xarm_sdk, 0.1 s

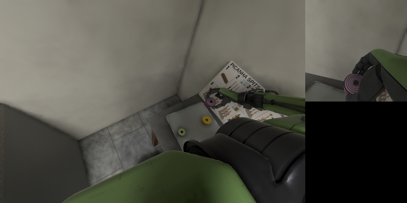R 318 -468 191, 14 48 -86, 99 0 16, 48, tips 16 16 124, 24 77 126, 6 80 125, -11 43 56. Base. Camera 112 -27 834, 45 -20 -87, -40 -92 0
arm.set_servo_cartesian([318.0, -468.1, 191.5, 169.7, -28.6, 95.1])
arm.set_gripper_position(421)
arm.move_thumb(15.5, 15.8, 124.2)
arm.move_index(23.7, 77.3, 125.6)
arm.move_middle(6.1, 79.5, 125.4)
arm.move_ring(-10.7, 43.1, 55.8)
base.move(0.0, 0.0, 0.0)

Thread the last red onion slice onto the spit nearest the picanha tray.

arm.set_servo_cartesian([317.1, -468.6, 191.3, 169.6, -28.6, 95.1])
arm.set_gripper_position(293)
arm.move_thumb(15.5, 23.6, 123.2)
arm.move_index(23.6, 74.9, 125.2)
arm.move_middle(6.0, 74.1, 124.5)
arm.move_ring(-10.8, 43.2, 55.7)
base.move(0.0, 0.0, -2.8)
